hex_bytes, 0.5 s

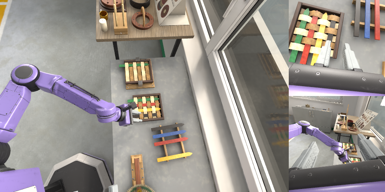R -92 415 -85, -16 7 98, 94 -30 18, 94. L 21 768 184, 66 75 9, 14 0 -99, 30. Camera 851, 6 93 37, 100 -7 0

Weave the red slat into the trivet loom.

80080080080080080000089BD0F89C8247FE7DAAEB
